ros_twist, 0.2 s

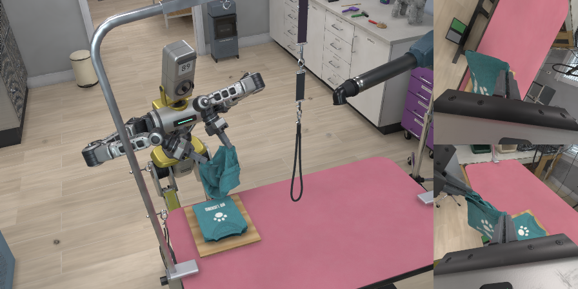R 480 -72 1159, 52 69 -51, 86 -45 25, 3. L 445 59 1159, 52 27 -81, 82 10 56, 4. Base. Camera 1774 -573 2189, -75 33 -57, 45 89 -8

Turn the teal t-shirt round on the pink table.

right_twist: {linear: {x: 0.000, y: 0.000, z: 0.000}, angular: {x: 0.00, y: 0.00, z: 0.00}}
right_gripper: {position: 0.000}
left_twist: {linear: {x: 0.000, y: 0.000, z: 0.000}, angular: {x: 0.00, y: 0.00, z: 0.00}}
left_gripper: {position: 0.000}
cmd_vel: {linear: {x: 0.000, y: 0.000}, angular: {z: 0.00}}
